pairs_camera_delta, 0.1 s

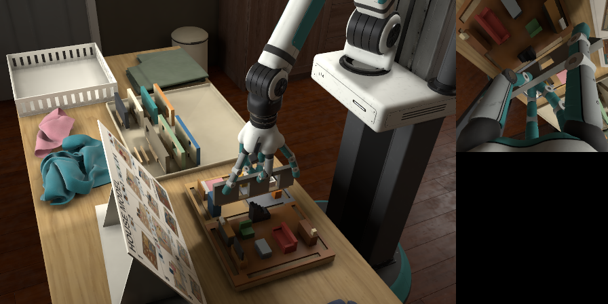R 72 53 1130, -4 80 59, -38 -56 74, 8, tips 0 -13 146, 95 -31 143, 6 9 146, -7 9 146, -89 -29 145. Base. Camera 867, 3 -80 -60

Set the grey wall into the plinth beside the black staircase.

position x=+0 y=+0 z=+1 rotation rx=+0.0 ry=-0.4 rz=+0.5 grip=-8 thumb thumb_x=+0 thumb_y=+15 thumb_z=-9 index index_x=+5 index_y=-2 index_z=-4 middle middle_x=-6 middle_y=-13 middle_z=-8 ring ring_x=+5 ring_y=-12 ring_z=-7 little little_x=+0 little_y=+0 little_z=+0 | base forward=+0 left=+0 turn_left=+0.0
